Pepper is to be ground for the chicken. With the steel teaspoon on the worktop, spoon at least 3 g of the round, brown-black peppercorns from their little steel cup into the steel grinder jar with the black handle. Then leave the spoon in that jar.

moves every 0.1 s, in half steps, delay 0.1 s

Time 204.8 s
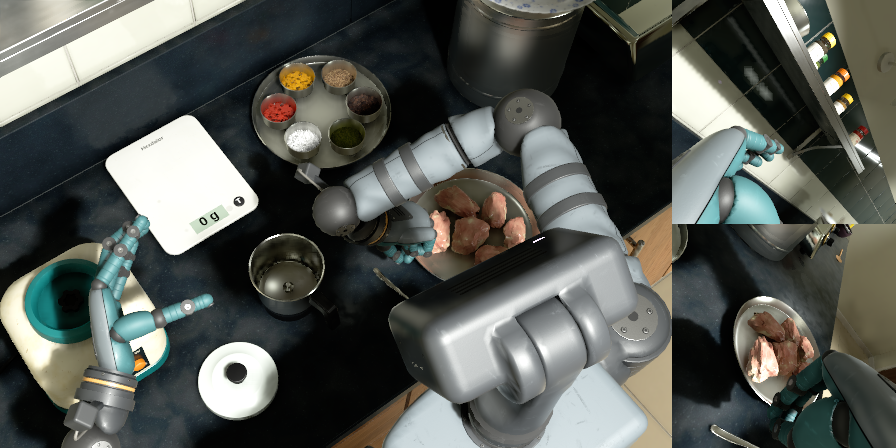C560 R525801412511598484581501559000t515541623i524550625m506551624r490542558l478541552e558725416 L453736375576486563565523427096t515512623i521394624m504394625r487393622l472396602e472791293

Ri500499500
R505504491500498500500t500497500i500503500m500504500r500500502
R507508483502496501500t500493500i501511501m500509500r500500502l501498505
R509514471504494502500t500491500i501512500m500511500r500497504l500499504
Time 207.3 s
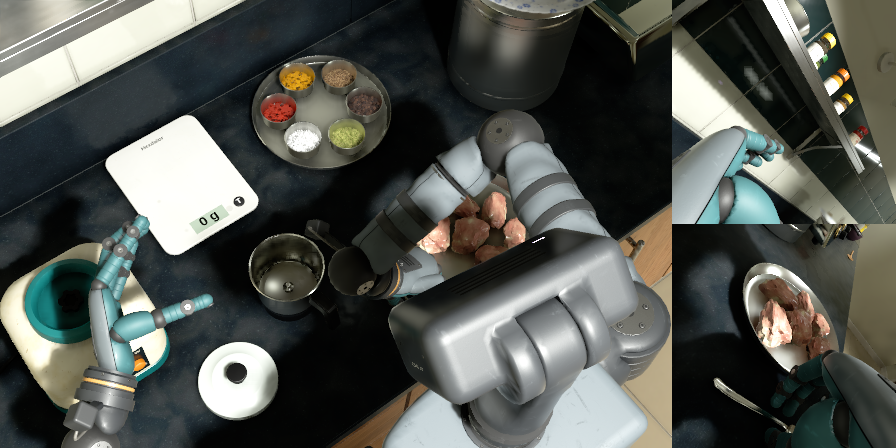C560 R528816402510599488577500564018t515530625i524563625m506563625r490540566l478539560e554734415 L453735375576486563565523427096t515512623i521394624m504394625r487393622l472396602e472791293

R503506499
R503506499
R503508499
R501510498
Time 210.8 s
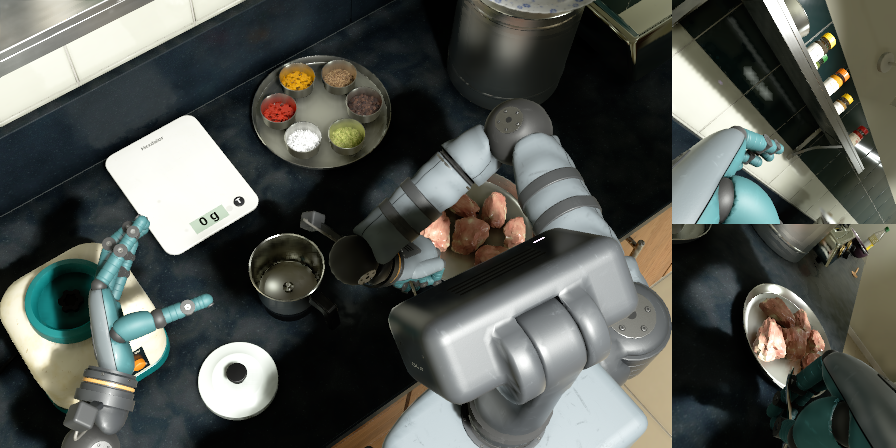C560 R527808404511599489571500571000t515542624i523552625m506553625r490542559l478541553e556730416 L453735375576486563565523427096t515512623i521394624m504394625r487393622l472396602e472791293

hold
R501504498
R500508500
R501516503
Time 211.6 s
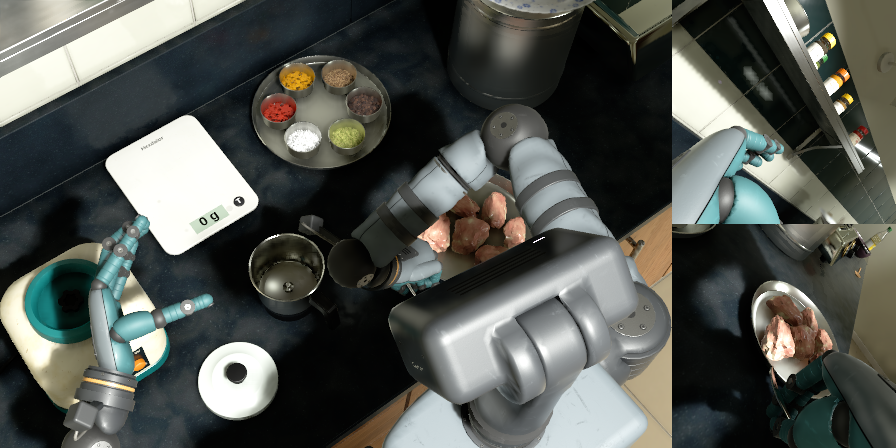C560 R526814405511599489571500571000t515542624i524552625m506552624r490541560l479540555e555733415 L453735375576486563565523427096t515512623i521394624m504394625r487393622l472396602e472791293

R501510503502500501500
R502504501t500499500i500501500m501502501r500500502l500500501
Rt500493500i501507500m501507501r500499504l500500502
Rt500489501i500511501m500510501r500499505
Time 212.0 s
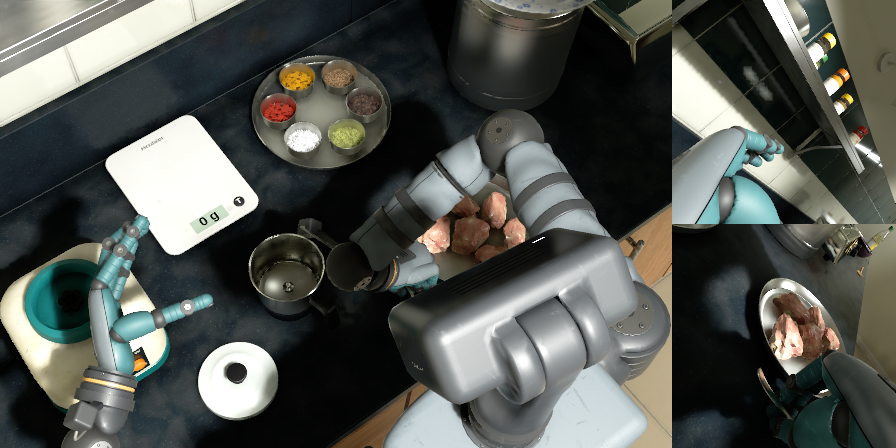C560 R526815406511599489571500571000t515542624i524552625m506554625r490541561l479540555e554734415 L453735375576486563565523427096t515512623i521394624m504394625r487393622l472396602e472791293

Ri500510500r500499503l500500502
Rt500494500r500500502l500500502
hold
Rl500500502
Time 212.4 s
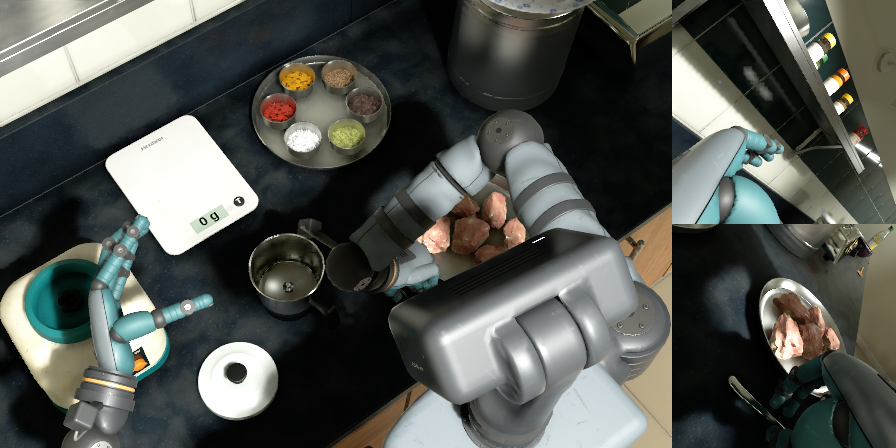C560 R526815406511599489571500571016t515531624i524563625m506563625r490540565l478540558e554734415 L453735375576486563565523427096t515512623i521394624m504394625r487393622l472396602e472791293

hold
hold
Rl501499501
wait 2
R504500497500504500500
R506500494500510500500
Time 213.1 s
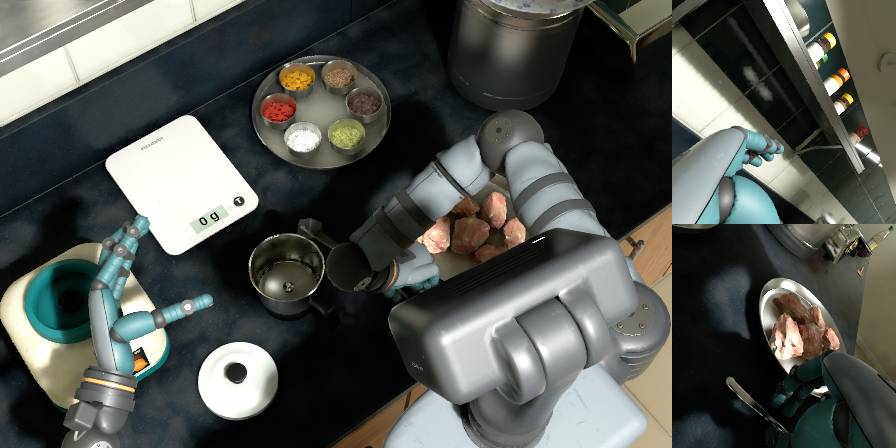C560 R526815405511599489571500570017t515531624i524563625m506563625r490540566l479539560e554734415 L453735375576486563565523427096t515512623i521394624m504394625r487393622l472396602e472791293

R506500492500516500500
R506500494499518502500
R506500494499514502500
R506502494500510500500
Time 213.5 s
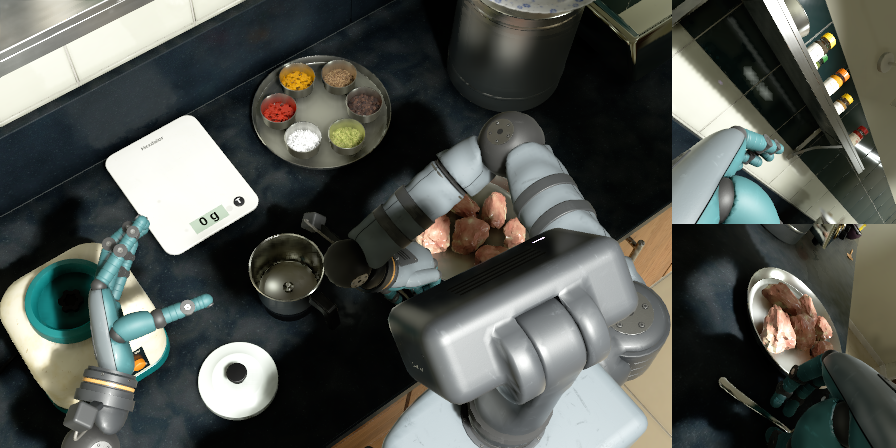C560 R527815404509599488579500561017t515531624i524563625m506563625r490540566l479539560e555735415 L453735375576486563565523427096t515512623i521394624m504394625r487393622l472396602e472791293

R505504496500508500500
R504506497
R503506499
R502506501
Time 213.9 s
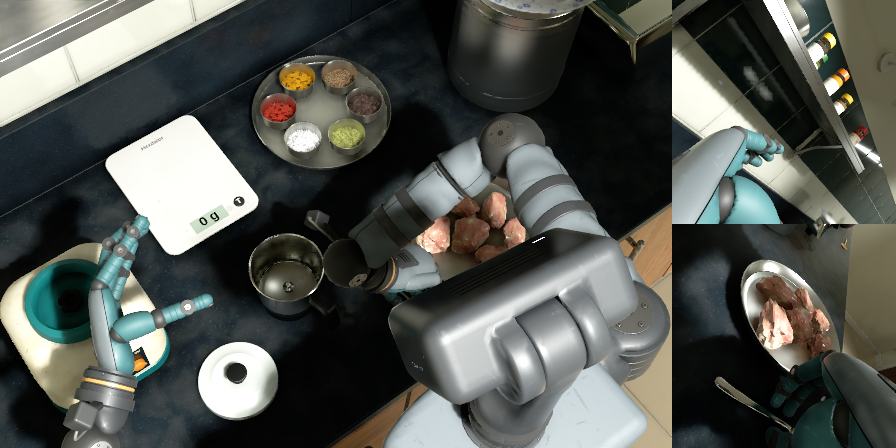C560 R527816404509599487581500558017t515531624i524563625m506563625r490540566l479539560e555736415 L453735375576486563565523427096t515512623i521394624m504394625r487393622l472396602e472791293

R503508499
R503500499i500501501
hold
hold
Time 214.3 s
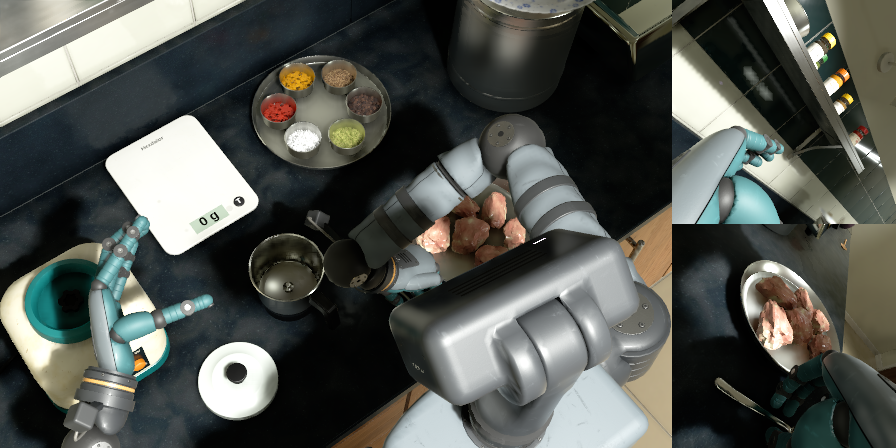C560 R527816404509599487581500558017t515531624i524562625m506563625r490540566l479539560e555736415 L453736375576486563565523427096t515512623i521394624m504394625r487393622l472396602e472791293

hold
Ri500502501
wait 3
R503500499t500502500i500497500m500497500
Rt500504500i500494500m500495500
Rm500495500
Rt500504500i500493499m500495499
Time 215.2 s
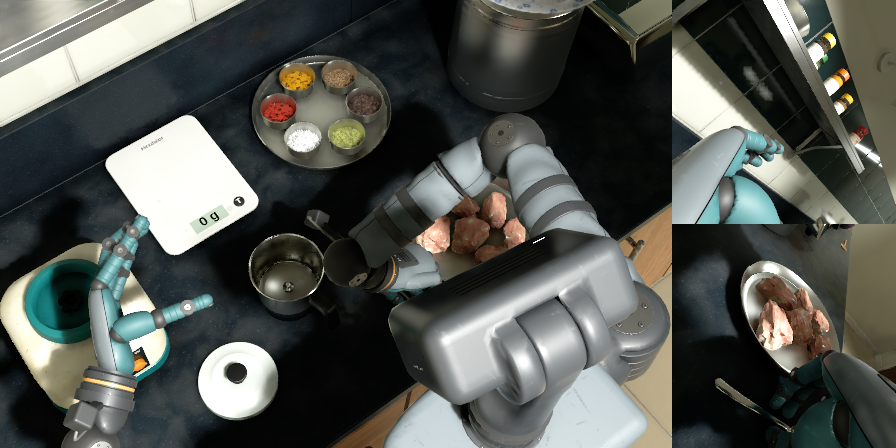C560 R527816404509599487581500558011t515533624i524559626m506559626r490540566l479539560e555736415 L453735375576486563565523427096t515512623i521394624m504394625r487393622l472396602e472791293

Rt500504501i500493500m500495500
Rt500504500i500494500m500495500
Rt500501500i500499499m500496500
Rt500504498i499496498m500499499
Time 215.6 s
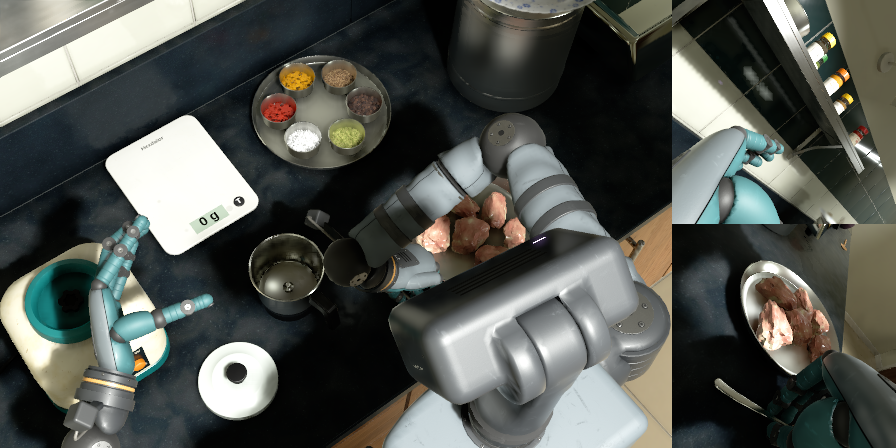C560 R527816404509599487581500558003t515535625i524553626m506554626r490540566l479539560e555736415 L453735375576486563565523427096t515512623i521394624m504394625r487393622l472396602e472791293

Rt501509497i499495498m500499498r500500498l500500498
Rt501510497r500500497l500500497
Rm500497499
Rt501508498r500500497l501500497
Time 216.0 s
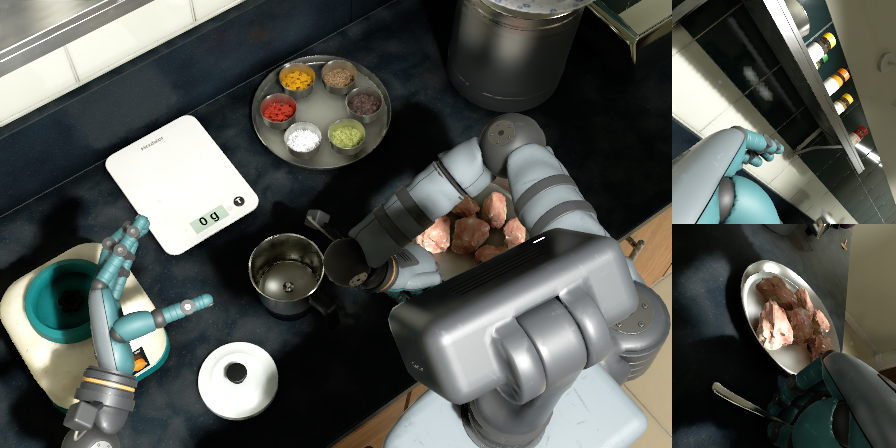C560 R527816404509599487581500558002t515537624i524553626m506555625r490540564l479539558e555736415 L453735375576486563565523427096t515512623i521394624m504394625r487393622l472396602e472791293

Rr500500497
Ri499495498m500496498l501501498
Rr500500497l500500498
hold
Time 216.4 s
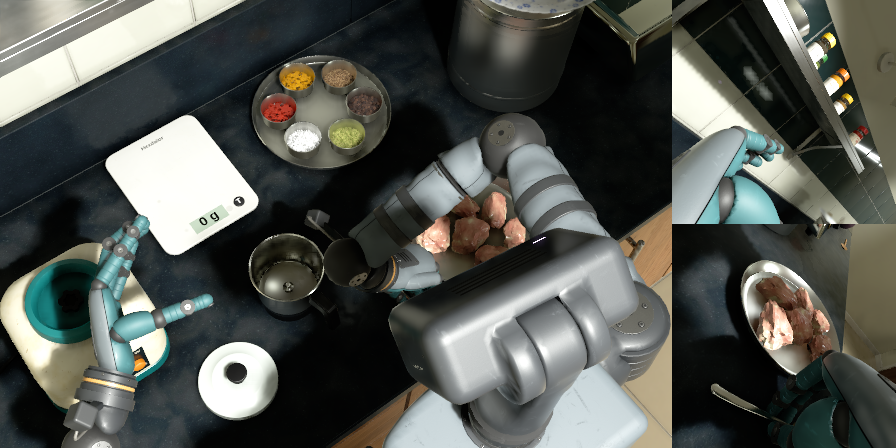C560 R527816404509599487581500559002t515537624i524552626m506554625r490540561l479540555e555736415 L453735375576486563565523427096t515512623i521394624m504394625r487393622l472396602e472791293

R503498499r500501498l500501498
R503494499
R503490499
R503486499t502508498r499501499l500501499
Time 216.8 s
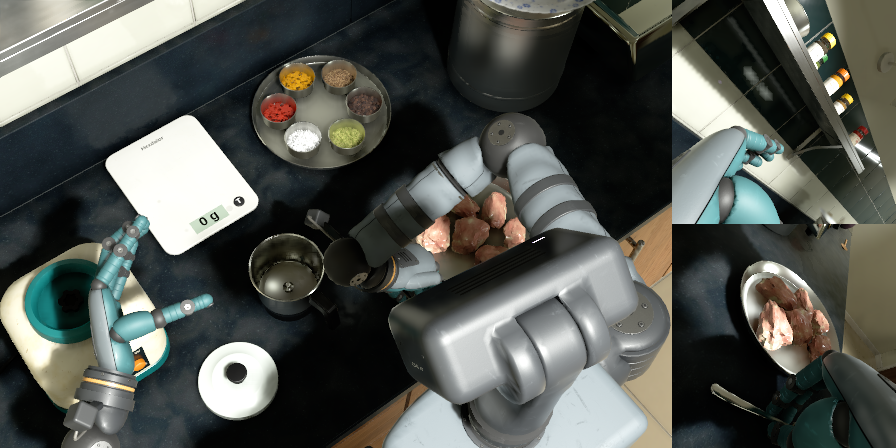C560 R527815404509599487581500558002t515536625i524552626m507554625r491541558l479541553e555736415 L453735375576486563565523427096t515512623i521394624m504394625r487393622l472396602e472791293

R502480501500498500500
R499478502500496500500
R498478504500492500500
R498482504500492500500
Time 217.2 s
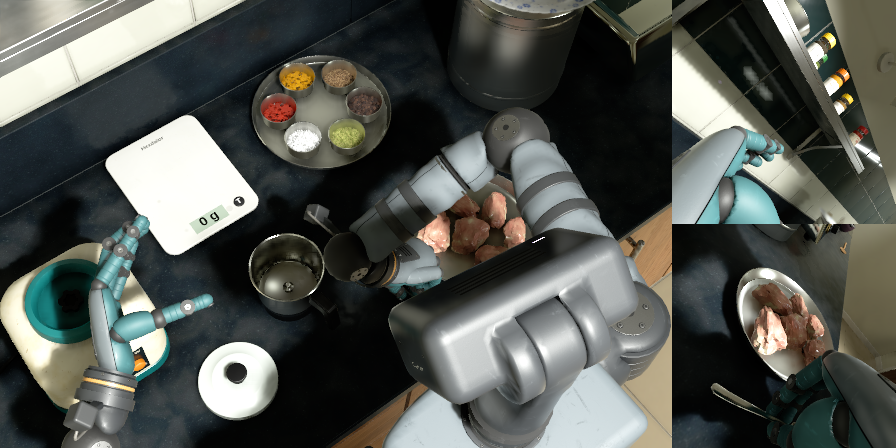C560 R527811404509599487580500560002t515536625i524552626m507554625r490541558l479541552e556733415 L453735375576486563565523427096t515512623i521394624m504394625r487393622l472396602e472791293

R501490503
R503496499500498500500
hold
hold
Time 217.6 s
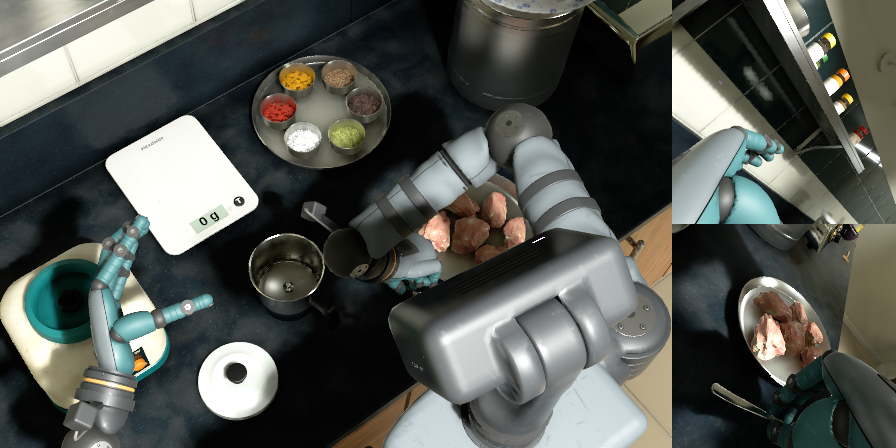C560 R527810405510599487578500563002t515536625i524552626m507554625r490541558l478541552e556732416 L453735375576486563565523427096t515512623i521394624m504394625r487393622l472396602e472791293

R499494506
R497486514502498501500
R494474524503496504500
R490464536506494506500
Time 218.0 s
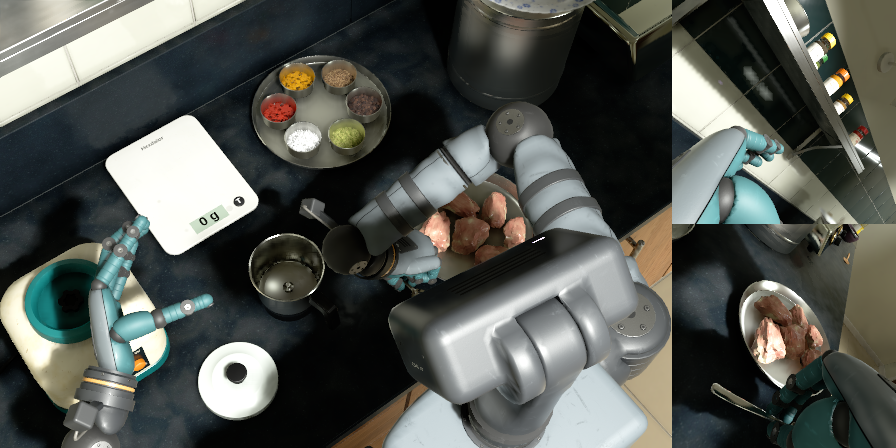C560 R526808407509599488577500564002t515536625i524552626m507554625r490541558l478541552e557730416 L453735375576486563565523427096t515512623i521394624m504394625r487393622l472396602e472791293

R486456549510492507500
R484454560511494510500
R483458570516496513500
R481462578521496516500e513472500
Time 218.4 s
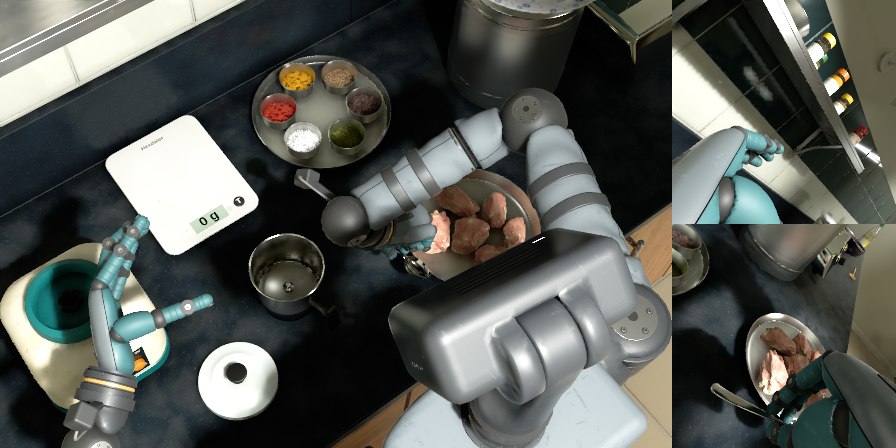C560 R521797421502600498574500568002t515536625i524552626m507554625r490541558l478541552e561724417 L453735375576486563565523427096t515512623i521394624m504394625r487393622l472396602e472791293

R483464584523498517500t502509497i499496499r500501500
R482466585525500518500
R484470586526500518500
R485472585526500518500
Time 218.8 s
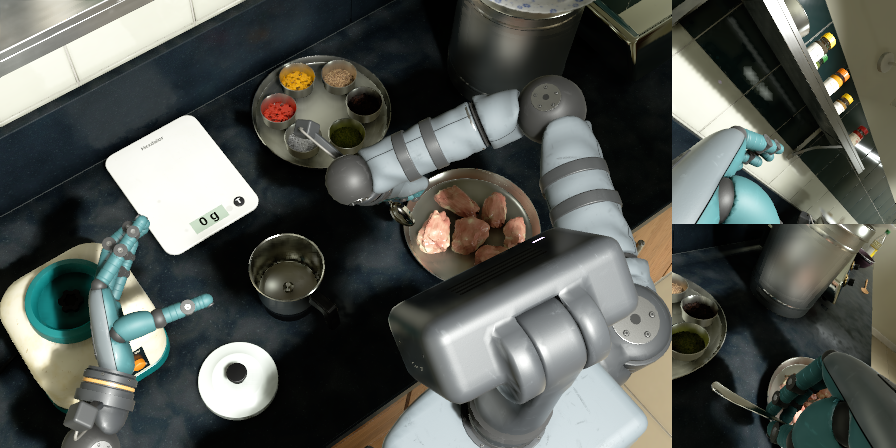C560 R517791438491599513573498568002t516537624i525553626m507554625r490542558l478541552e565720417 L453735375576486563565523427096t515512623i521394624m504394625r487393622l472396602e472791293

R488476579526500520500e511496501
R489482576525500522500e511498501
R489488571524500526500
R492492571524500528500
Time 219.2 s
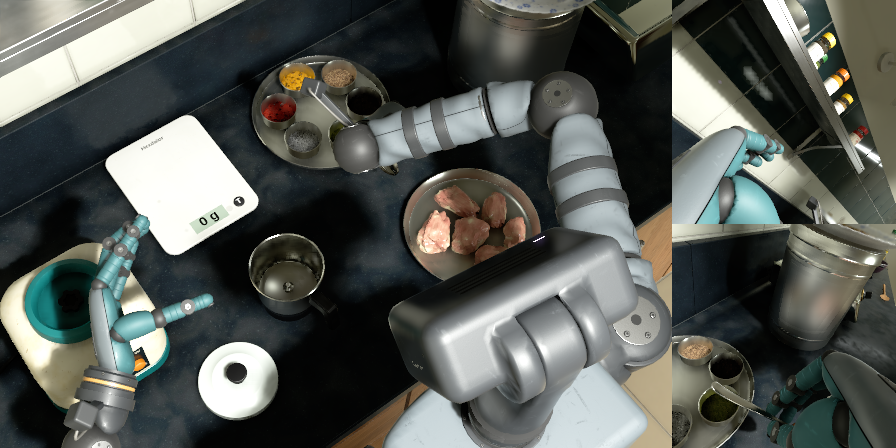C560 R513786459473591533574497567002t516537624i525553626m507554625r490542558l479541552e569720417 L453736375576486563565523427096t515512623i521394624m504394625r487393622l472396602e472791293

R494496567524500528500e524534506
R495498565524500528500e521548507
R496502563522500527500e518550505
R497504562524500528500e515552501 Le497500505
